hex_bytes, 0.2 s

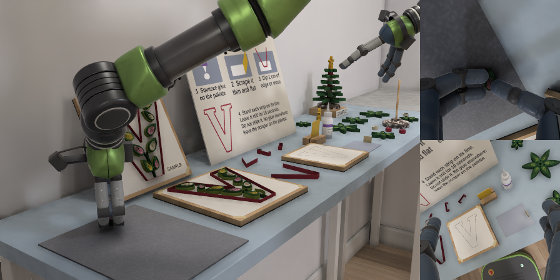R 385 125 1198, -47 78 42, 83 24 50, 126, tips 0 -75 146, 12 74 147, -12 74 147. L -168 319 736, -2 100 8, -27 -8 96, 3, tips 0 10 129, 12 -11 131, -12 -11 131. Base. Camera 330, 0 24 97, 100 1 0

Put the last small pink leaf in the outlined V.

80080080080080080000080080080080080080080080080080B8047E2800800800FFF800800800800800800800800800800800800
